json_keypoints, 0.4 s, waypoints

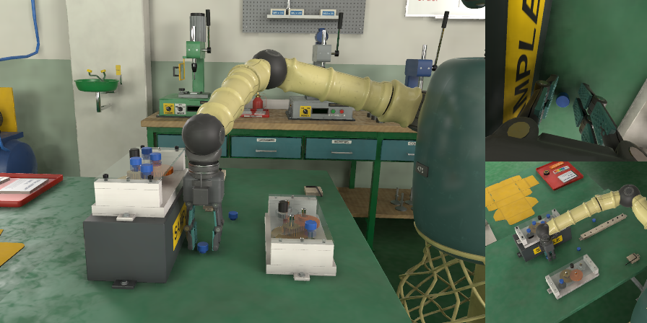R 765 162 877, 0 0 -100, -99 15 0, 39. Base. Camera 761 1029 1271, -9 -97 -25, -100 8 2
{"arm": {"points": [765.3, 162.1, 996.7, 794.4, 157.0, 876.7, 735.7, 166.2, 876.7]}, "base": [0.0, 0.0, 0.000]}

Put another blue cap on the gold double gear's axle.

{"arm": {"points": [765.5, 162.0, 996.5, 781.9, 159.0, 876.5, 748.7, 164.2, 876.5]}}
